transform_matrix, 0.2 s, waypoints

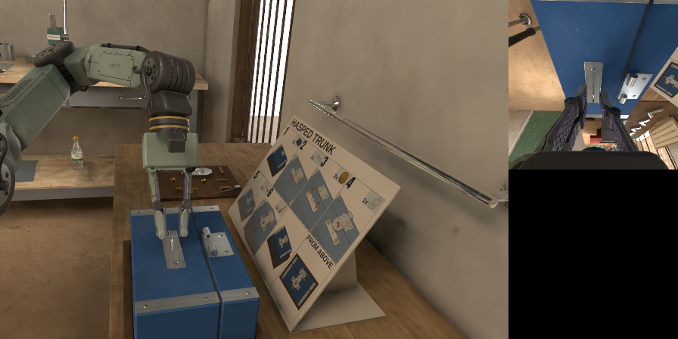R 533 -93 963, -1 -45 -89, 100 1 -1, 21. Base. Camera 463 -650 1298, 31 87 -38, 95 -30 10
matrix: -0.017 1.000 -0.007 0.533 0.895 0.012 -0.446 -0.093 -0.446 -0.014 -0.895 0.963; gripper: 0.021
base: 0.000 0.000 0.000

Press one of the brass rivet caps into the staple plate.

matrix: 0.027 0.999 0.024 0.539 0.917 -0.015 -0.398 -0.073 -0.398 0.032 -0.917 0.981
